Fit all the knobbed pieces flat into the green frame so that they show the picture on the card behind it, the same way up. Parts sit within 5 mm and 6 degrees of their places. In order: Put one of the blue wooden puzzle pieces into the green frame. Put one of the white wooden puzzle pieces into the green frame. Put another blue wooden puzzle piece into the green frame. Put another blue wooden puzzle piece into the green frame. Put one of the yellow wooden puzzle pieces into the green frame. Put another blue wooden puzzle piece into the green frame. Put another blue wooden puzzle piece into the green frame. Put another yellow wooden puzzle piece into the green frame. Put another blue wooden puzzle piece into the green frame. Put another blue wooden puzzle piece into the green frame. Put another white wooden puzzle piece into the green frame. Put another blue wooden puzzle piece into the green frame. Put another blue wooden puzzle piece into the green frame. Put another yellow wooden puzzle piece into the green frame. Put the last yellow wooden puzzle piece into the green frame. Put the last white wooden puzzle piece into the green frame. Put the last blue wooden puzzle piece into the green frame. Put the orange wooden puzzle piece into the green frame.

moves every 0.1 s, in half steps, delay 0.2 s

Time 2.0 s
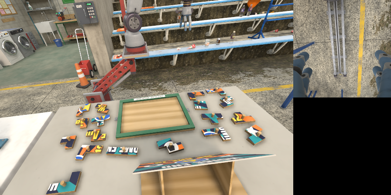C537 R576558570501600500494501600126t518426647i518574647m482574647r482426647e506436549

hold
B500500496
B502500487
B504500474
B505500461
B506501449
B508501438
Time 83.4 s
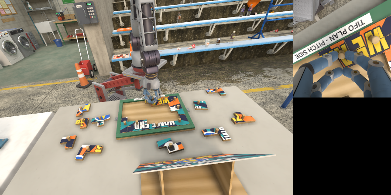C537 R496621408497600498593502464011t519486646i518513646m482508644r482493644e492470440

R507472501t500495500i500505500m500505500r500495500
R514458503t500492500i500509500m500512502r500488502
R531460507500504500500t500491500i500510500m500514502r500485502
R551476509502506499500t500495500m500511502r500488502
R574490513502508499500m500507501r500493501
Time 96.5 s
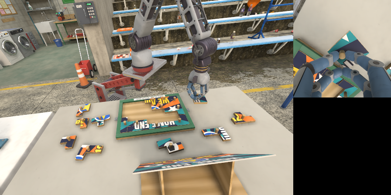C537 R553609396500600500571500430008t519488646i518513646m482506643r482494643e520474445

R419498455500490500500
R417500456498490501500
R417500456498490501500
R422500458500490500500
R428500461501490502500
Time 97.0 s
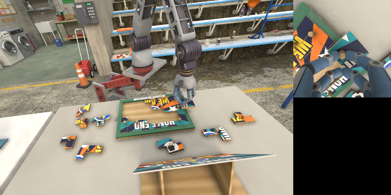C537 R535608386500600500577500436008t519488646i518513646m482506643r482494643e509473441

R441504468499490503500
R453508476498492501500
R470508484
R481504491
R491504495
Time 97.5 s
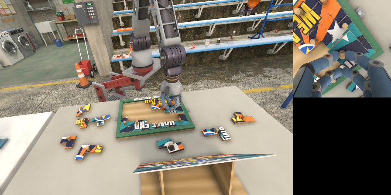C537 R517609377500600499582500443008t519488646i518513646m482506643r482494643e501474436

R497508497
hold
hold
hold
hold
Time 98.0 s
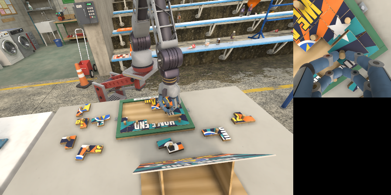C537 R516610376500600499582500443008t519488646i518513646m482506643r482494643e499475434

R499502503500502500500
R497508503497506499500
R499526503
R498542501
R500536500
R500516500
hold
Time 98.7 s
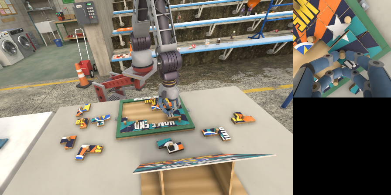C537 R515615376500600498581499441008t519488646i518513646m482506643r482494643e500477432

hold
hold
R500502500
R498504501500502500500
R498510501
R500514500
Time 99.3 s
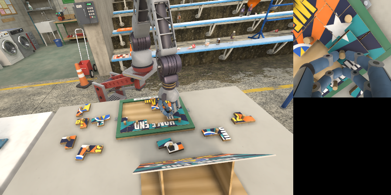C537 R515617376500600498581499441008t519488646i518513646m482506643r482494643e500478430

R499516498
R499514498
R502510499
hold
hold
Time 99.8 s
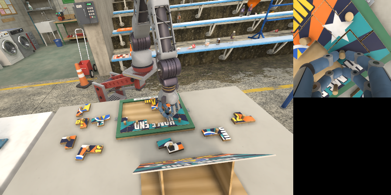C537 R515621376500600498580499440008t519488646i518513646m482506643r482494643e501480428

hold
R500502500t500505498i500492497m500496498r500504498
Rt500500499i500499500m500499500r500501500
Rt500499500i500501500m500501500r500499500
hold
R500498500t500499500i500501500m500501500r500499500
R502490499i500501500m500501500r500499500
R506472498t500495500i500505500m500505500r500495500
R512456493t500492501i500508500m500512502r500489502
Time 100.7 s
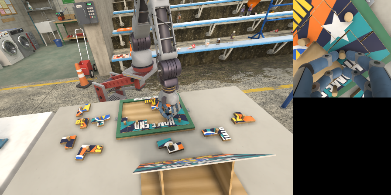C537 R516621376500600498580499440012t519486646i518515646m482507644r482492644e501480428

R527460482500496500500t500491500i500509500m500515502r500486502
R545476473502494499500t500494500m500512502r500488502
R564490461502492499500m500507501
R575496452502492499500r500496501
R586502445501490502500t500499500
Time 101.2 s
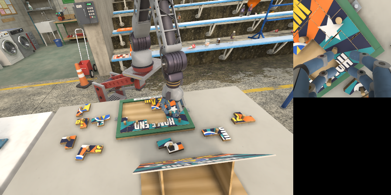C537 R521613373500600498581499442031t519476646i518524646m482521646r482479646e503478431

R590502441500490500500m500501500
R592502440500490500500
R590500441502490499500
R588500445500490500500
R581502450500490500500
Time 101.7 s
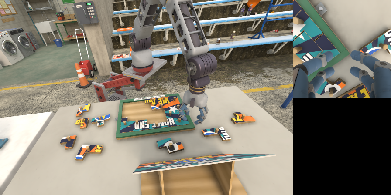C537 R542613359500600499586500449034t519475646i518525646m482524646r482475647e514488424

R568508459499492498500
R552516468499494498500
R532524478
R520528485
R510518494500500500500
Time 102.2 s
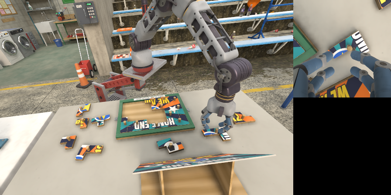C537 R561614347500600500589500455034t519475646i518525646m482525646r482475647e524501418

hold
hold
hold
R502516504t500501500i500499500m500499500r500502500
R505532507t500504500i500495500m500496500r500505500
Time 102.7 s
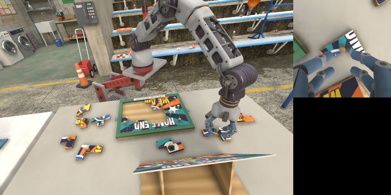C537 R564618345500600500590500456034t519475646i518525646m482525646r482475647e526506416

R505532507t500508500i500492500m500492500r500508500
R502518504t500510500i500490500m500490500r500510500
R500508500t500510500i500490500m500490500r500505500
Rt500504500i500495500m500496500r500505500
Rr500502500
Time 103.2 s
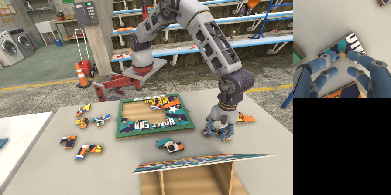C537 R565623346500600500590500456019t519483646i518518646m482518646r482483647e527508415

R500500500t500503499i500494498m500495498r500507498
Rt500508497i500488495m500489496r500512495
Rt500511495i500484493m500486494r500515493
Rr500510495
R500498500t500512495i500484493m500490496r500509496
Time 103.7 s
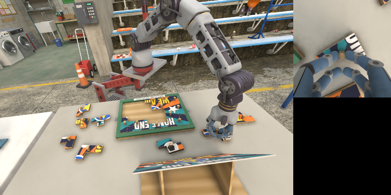C537 R565624346500600500590500456009t519487646i518512646m482507644r482494644e527508415

R500488500t500511496
R498474501
R494452502500502500500
R487440505500508500500
R469440515500522500500
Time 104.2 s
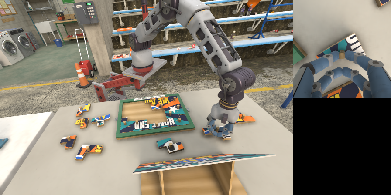C537 R564620346500600500590500456008t519488646i518512646m482506644r482494644e527507415

R450454525502536499500
R428470536502552499500
R412484543500564500500
R401492549501568502500
R398496553501570502500
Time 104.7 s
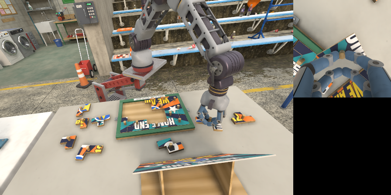C537 R552609352500600500572500431008t519488646i518512646m482506644r482494644e519494421

R399500554501570502500
R400500556501570502500
R400500556501570502500
R402498555500570500500
R409498552500570500500
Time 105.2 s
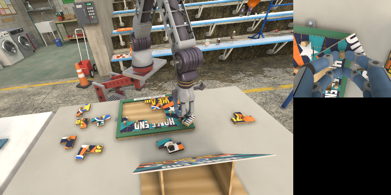C537 R529608365500600500525500403008t519488646i518512646m482506644r482494644e506481429

R418500549503568501500
R434504540503558501500
R448508532501544502500
R465506521501524502500
R479504511501510502500
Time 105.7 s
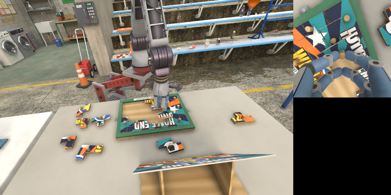C537 R506608378500600500463500407008t519488646i518512646m482506644r482494644e495473436

R491506504500502500500
R496508502
R500506500
hold
hold
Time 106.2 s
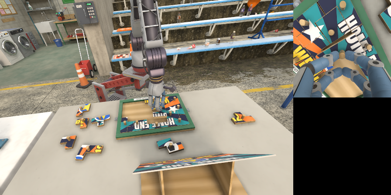C537 R502610381500600500456500410008t519488646i518512646m482506644r482494644e492472436

hold
R500502500499496498500
R500508500497492497500
R500526500497494497500
R500540500
R500534500
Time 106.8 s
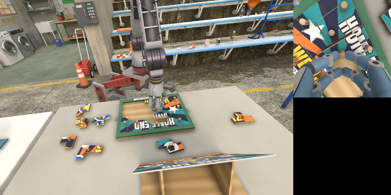C537 R502611381501600499458500409008t519488646i518512646m482506644r482494644e492472436

R498516501
hold
hold
hold
R502500499
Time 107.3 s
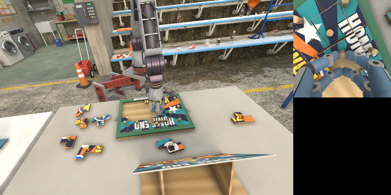C537 R502617381502600499459499409008t519488646i518512646m482506644r482494644e493475432

R502502499502500499500
R502508499
R500514500
R500516500
R500514500
R502510499
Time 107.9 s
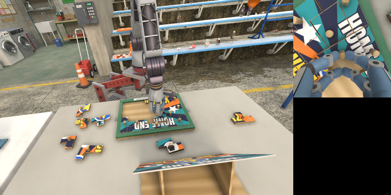C537 R502619381502600499459500409008t519488646i518512646m482506644r482494644e493476431

hold
R502502499
hold
hold
hold
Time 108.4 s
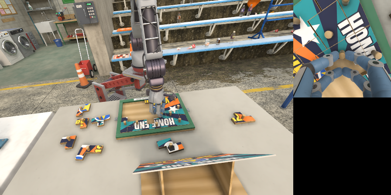C537 R503621380502600499459500409008t519488646i518512646m482506644r482494644e493478429

Rt500506498i500492497m500495498r500505498
R500502500t500500499i500499500m500499500r500501500
Rt500499500i500501500m500501500r500499500
hold
R500498500t500499500i500501499m500501499r500499499
R500490500t500499500i500501500m500501500r500499500
R502472495t500495500i500505500m500505500r500495500
R503458486t500492500i500508500m500512502r500489502
R504462468501502502500t500490500i500510500m500515502r500486502
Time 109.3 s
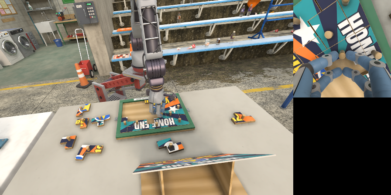C537 R503621380502600499459500409013t519486646i518515646m482508644r482492644e493477429

R506476450501504502500i500506500m500512502r500488502
R508490430500506500500t500497500
R509496412500508500500i500501500
R511502400500508500500m500502500r500498500
R512502398500508500500
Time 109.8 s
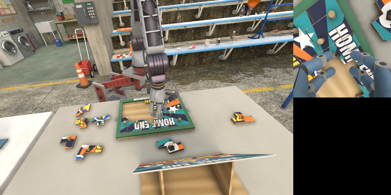C537 R504613373501600500458500409033t519475646i518524646m482522646r482478646e493477430

R509500401500508500500
R510502409501508502500
R508508425499506503500
R508516441498504501500
R504522462
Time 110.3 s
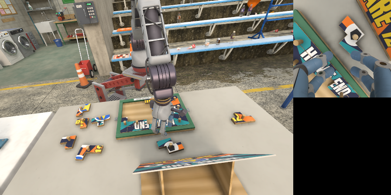C537 R506613346501600501450501413034t519475646i518525646m482525646r482475646e494490417

R503528475
R502520488
hold
hold
R504516505500502500500t500501500i500499500m500499500r500501500
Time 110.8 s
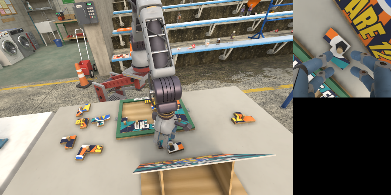C537 R507618336500600500449500414034t519475646i518525646m482525646r482475646e495498410

R507528508t500505500i500495500m500495500r500504500
R507530508t500508500i500492500m500492500r500508500
R503516503t500510500i500490500m500489500r500510500
R500510500t500505500i500495500m500495500r500505500
Rt500504498i500494498m500494498r500505498
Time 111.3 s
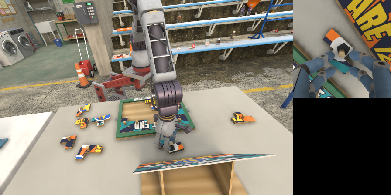C537 R508622337500600500448500415025t519480647i518521646m482521647r482479646e496500409

Rt500501500i500499500m500499500r500500501
Rt500503501i500497501m500496501r500503501
Ri500497501m500497501
Rt500501499i500498499m500499499r500502499
Rt500504497i500492496m500494496r500507496
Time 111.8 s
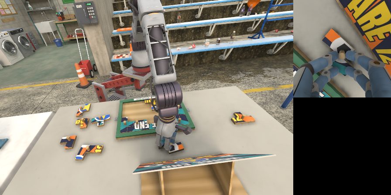C537 R508624337500600500448500415011t519487647i518514647m482513647r482486647e496501409

R500498500t500509495i500487493m500489494r500512494
R500488500t500510496i500486494m500488495r500512495
R500474500t500510496r500509497
R497452503500496500500i500486495m500492497
R493438505500490500500t500510496
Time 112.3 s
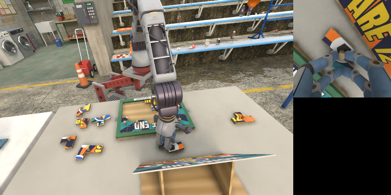C537 R508622337500600500448500415009t519488646i518512645m482506643r482494643e496500409

R485440511500476500500i500486494
R476454516500460500500
R466470523500440500500
R459484527501426502500
R456494531501420502500
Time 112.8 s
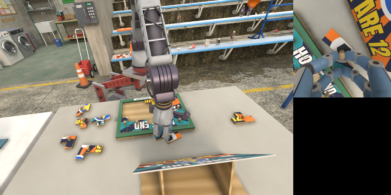C537 R505609340500600500467500406008t519488646i518512646m482506643r482494644e494492415

R457496533500420500500
R459498536500418500500
R459500536500418500500
R461500537501418502500
R461500536498420501500
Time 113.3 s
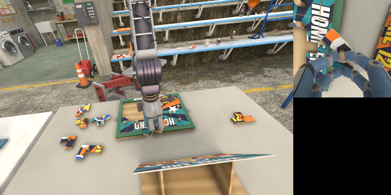C537 R495608347500600500530500404008t519488646i518512646m482506643r482494644e489485420

R464498539498418501500
R465500540500418500500
R465500542500418500500
R465500542500418500500
R466498544498418501500
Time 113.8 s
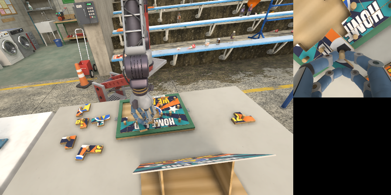C537 R485608357499600499586500448008t519488646i518512646m482506643r482494644e484480426

R467500546498418501500
R468498548498418501500
R468500548500418500500
R469498550500418500500
R471500546500422500500
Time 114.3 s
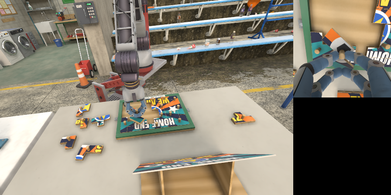C537 R477608369500600497598500518008t519488646i518512646m482506643r482494644e479474432

R475504540498434501500
R480510530500448500500
R487518521500470500500
R492524512500488500500
R496530506
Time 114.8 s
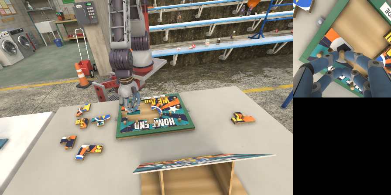C537 R470609380502600498567500574008t519488646i518512646m482506643r482494644e475471438

R499530503
R500522500
hold
hold
R500500500
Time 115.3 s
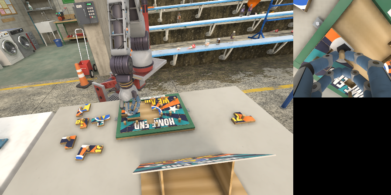C537 R469615381502600498566500575008t519488646i518512646m482506643r482494644e474474434

hold
R501506502496498502500
R501512502493496503500
R501516502
R500518500
R500518500
R500516500
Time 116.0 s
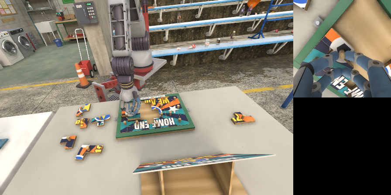C537 R469617382501600495564504576008t519488646i518512646m482506643r482494644e474474433

R497508497
R493504494
R495502493
hold
hold
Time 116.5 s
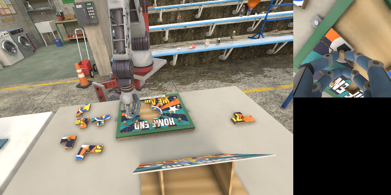C537 R468621381501600495564504576008t519488646i518512646m482506643r482494644e474476431

hold
Rt500505498i500493497m500496498r500504498
R500502500t500499500i500499500m500499500r500501500
Ri500501500m500501500r500499500
hold
R500496500t500499500i500501500m500501500r500499500
R498490501m500501500r500499500
R495472498t500495500i500505500m500505500r500495500
R486460493500502500500t500491500i500508500m500512501r500488501
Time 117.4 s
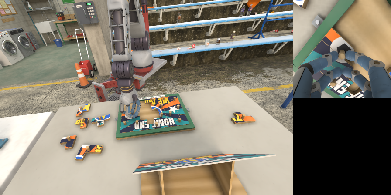C537 R468621380501600495564504576012t519486646i518514646m482507644r482492644e474476430

R470462484500508500500t500491500i500509500m500515502r500486502
R452476477502512499500m500512502r500488502
R430488466502518499500i500504500
R414496460502522499500
R402502456503524501500m500502501
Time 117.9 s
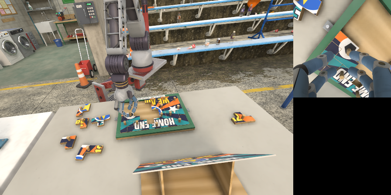C537 R462613378501600495568503573031t519476646i518523646m482521646r482479646e471474434

R399502453503524501500
R396502452503524501500
R396500452502524499500
R396502452500524500500
R396502452501524502500
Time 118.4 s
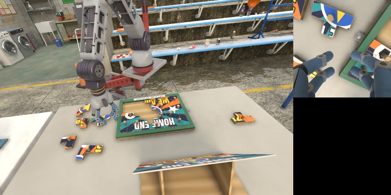C537 R441613368500600497580502560034t519475646i518525646m482525647r482476646e459481429

R398502451503524501500
R399500453502524499500
R402500456502524499500
R410502459501524502500
R425508466501520502500
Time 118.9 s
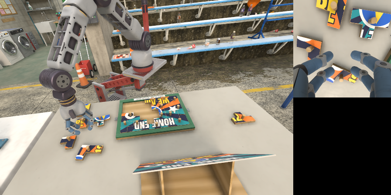C537 R414613356500600499591500541034t519475646i518525646m482525647r482476646e445493422

R442514474500514500500
R460524482500508500500
R476528488
R491518495
R497506499
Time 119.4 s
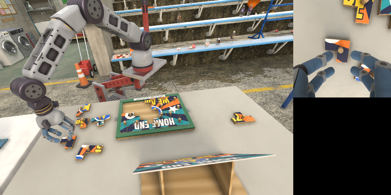C537 R393616347500600500597500524034t519475646i518525646m482525647r482476646e435506417

R500500500
hold
R500502500i500499501m500498500r500501501
R505516502t500504501i500496501m500494500r500504501
R510528503500502500500t500507501i500492500m500491500r500508500
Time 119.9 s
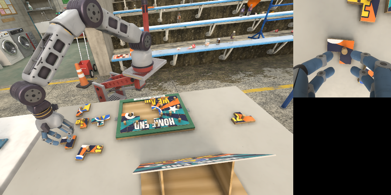C537 R392618346500600500597500524034t519475646i518525646m482525647r482476646e434508416

R509528501t500510501i500490500m500489500r500510500
R503518501t500506500i500494500m500494500r500506500
R500510500t500506500i500494500m500494500r500506500
Rt500503499i500497499m500497499r500503499
R500502500t500506498i500492497m500492497r500508497
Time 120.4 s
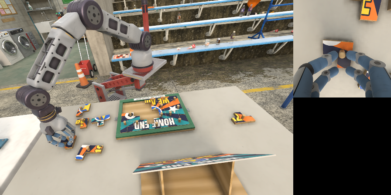C537 R393623347500600500597500523015t519485647i518516647m482514647r482485647e434510415

Rt500510496i500486494m500487494r500513494
Rt500512495i500483493m500485493r500515493
Rr500510495
Rr500510496
R500498500m500490496
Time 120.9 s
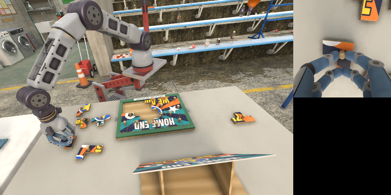C537 R393624347500600500597500523008t519488646i518513646m482505644r482494644e434510415

R500488500
R500472500
R503452501500502500500i500485494m500491496r500508496
R506440504500508500500t500510496i500486495m500492497r500508497
R513440510500524500500t500509496i500487495m500493497r500507497
R522452517502540499500
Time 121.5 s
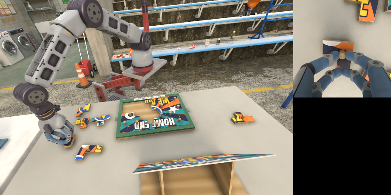C537 R393619347500600500597500523008t519488646i518513646m482505644r482494644e435507416

R530470526502558499500i500488495m500494497r500506497
R536484535500572500500t500508497r500505498
R540494540500580500500i500489496m500495498
R545496542500580500500t500507497
R546500544502580499500m500496498r500505498
